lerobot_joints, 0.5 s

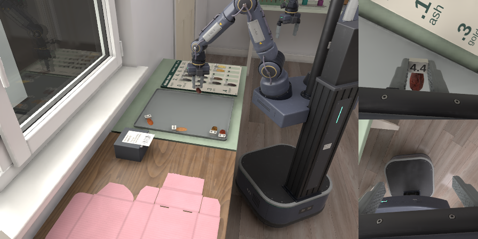R joints -25 11 5 106 -19 74 37, 361 -109 241, 0 0 -100, 0 -100 0, 110. L joints 44 11 -9 113 -16 41 -54, 262 496 69, 0 1 -100, -23 -97 -1, 29. Torso joints 429. Base. Camera -992 1068 815, 77 -29 -58, -35 -94 0
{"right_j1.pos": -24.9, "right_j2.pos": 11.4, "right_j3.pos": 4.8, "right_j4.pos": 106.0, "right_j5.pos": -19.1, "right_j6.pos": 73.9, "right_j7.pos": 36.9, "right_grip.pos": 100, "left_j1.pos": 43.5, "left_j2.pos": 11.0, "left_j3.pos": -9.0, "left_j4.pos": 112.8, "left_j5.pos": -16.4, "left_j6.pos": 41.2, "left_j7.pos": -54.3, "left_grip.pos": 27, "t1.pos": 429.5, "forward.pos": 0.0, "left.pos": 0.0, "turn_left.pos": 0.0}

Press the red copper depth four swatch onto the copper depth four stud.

{"right_j1.pos": -24.9, "right_j2.pos": 11.3, "right_j3.pos": 4.8, "right_j4.pos": 106.0, "right_j5.pos": -19.0, "right_j6.pos": 73.9, "right_j7.pos": 36.8, "right_grip.pos": 100, "left_j1.pos": 16.8, "left_j2.pos": 11.5, "left_j3.pos": -8.7, "left_j4.pos": 123.8, "left_j5.pos": -26.4, "left_j6.pos": 39.2, "left_j7.pos": 23.4, "left_grip.pos": 18, "t1.pos": 429.5, "forward.pos": 0.0, "left.pos": 0.0, "turn_left.pos": 0.0}
